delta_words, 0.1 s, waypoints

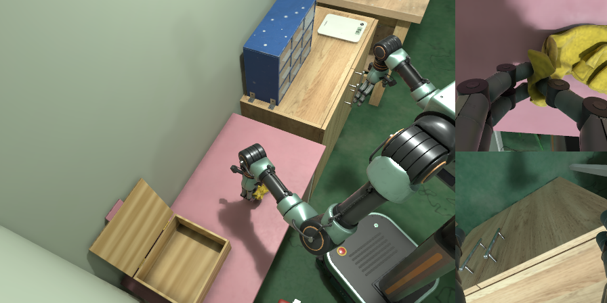R 469 1115 961, 0 100 0, -84 0 -55, 126, tips 0 -75 146, 12 74 147, -12 74 147. L -41 1165 553, -7 99 -9, 55 11 82, 0, tips 0 12 145, 12 -5 147, -12 -5 147. Base. Camera 1246, -9 84 54, 99 11 0

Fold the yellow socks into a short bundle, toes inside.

R away 1 tipaway 0 L right 31 up 16 away 41 tipnear 8 cw 21 tipleft 8t500489495i500511495m500510496 B500500500
